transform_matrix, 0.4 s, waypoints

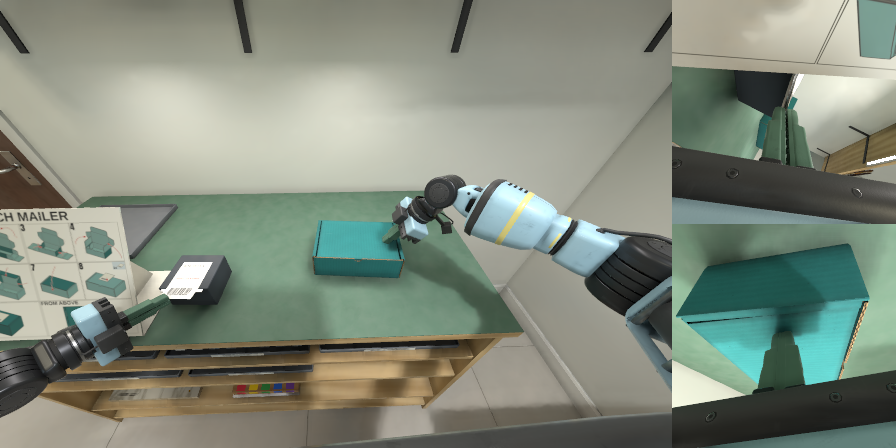R 591 -188 973, 21 45 -87, -98 11 -17, 0. L 437 363 965, 77 -59 -26, 30 -2 95, 1. Base. Head -4 40. Camera 136 -6 1420, 76 -6 -64, -7 -100 0
right matrix: -0.019 -0.979 0.205 0.591 -0.887 0.111 0.447 -0.188 -0.460 -0.174 -0.870 0.973; gripper: 0.000
left matrix: 0.566 0.304 0.767 0.437 0.809 -0.023 -0.588 0.363 -0.161 0.952 -0.259 0.965; gripper: 0.001
base: 0.000 0.000 0.000
head: -0.072 0.699

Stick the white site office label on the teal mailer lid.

right matrix: -0.022 -0.980 0.200 0.591 -0.890 0.110 0.442 -0.188 -0.455 -0.168 -0.874 0.968
left matrix: 0.562 0.318 0.764 0.435 0.810 -0.024 -0.586 0.363 -0.168 0.948 -0.271 0.979; gripper: 0.000
head: -0.074 0.699
